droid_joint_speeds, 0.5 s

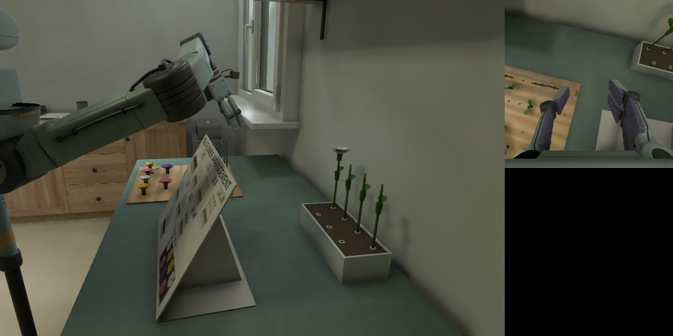R joints 16 111 -74 96 -93 93 69, 723 313 285, 46 10 -88, 23 -97 1, 66. Torso joints 612. Base. Camera 565 -708 465, 20 93 -31, 98 -21 2

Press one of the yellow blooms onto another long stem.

[-0.20, 0.02, -0.13, 0.45, -0.01, 0.04, 0.75, 0.45, 0.000, 0.000, 0.000, 0.000]
